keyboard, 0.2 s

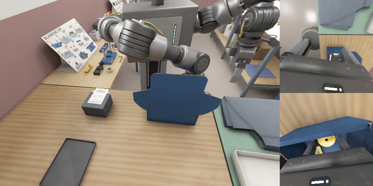R 193 559 431, 0 100 0, -17 0 -99, 62. L 385 364 488, 0 100 0, -38 -1 -93, 110. Base. Camera 578, -4 69 72, 100 5 0

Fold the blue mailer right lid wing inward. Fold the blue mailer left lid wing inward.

R> r22
